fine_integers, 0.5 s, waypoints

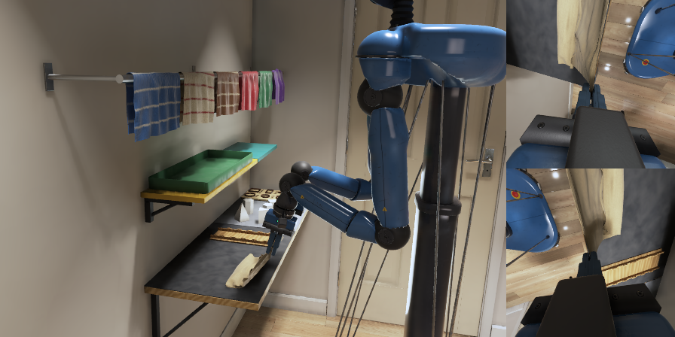R 372 -92 899, 25 -1 -97, 97 -2 25, 2. L 370 131 906, 25 -1 -97, -97 2 -25, 7. Base. Camera 106 1441 1468, 24 -95 -22, -97 -25 2
37237,-9193,89923,21097,20657,2556,183,37038,13135,90631,-20659,21162,-2673,746,0,0,0

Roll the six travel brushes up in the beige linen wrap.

39756,-9248,91480,21095,20655,2532,0,39776,13112,92300,-20641,21173,-2547,641,-4,3,1
